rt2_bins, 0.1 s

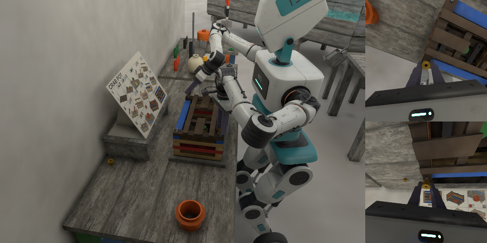R 449 -219 199, 51 -28 -82, 48 88 0, 28. L 333 140 198, 0 0 -100, 28 -96 0, 29. Base. Camera 548 1055 900, -4 -81 -58, -100 5 -1

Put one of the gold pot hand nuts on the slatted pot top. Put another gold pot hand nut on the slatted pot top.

0 128 128 127 128 128 128 224 128 128 127 128 128 128 225 128 128 128
